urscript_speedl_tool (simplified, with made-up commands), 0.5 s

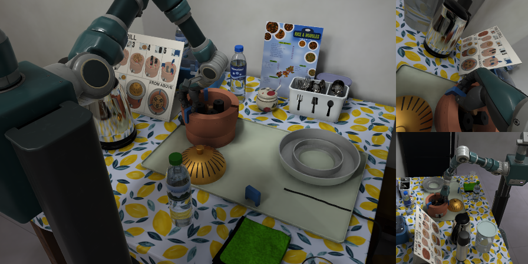R -56 678 1036, 0 100 2, -70 -2 71, 9, tips 15 34 124, 24 59 125, 7 58 126, -10 43 56, -22 42 51. Base. Camera 845, -3 60 80, 100 4 0

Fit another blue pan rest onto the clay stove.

speedl(in_tool([-0.001, 0.000, 0.005, 0.00, 0.00, 0.00]), a=5)
rq_move(200)
set_thumb([0.000, -0.022, 0.003])
set_index([0.002, 0.019, 0.002])
set_middle([0.000, 0.022, 0.002])
set_ring([0.000, -0.002, 0.003])
set_little([0.000, 0.000, 0.000])
set_base([0.000, 0.000, 0.000])
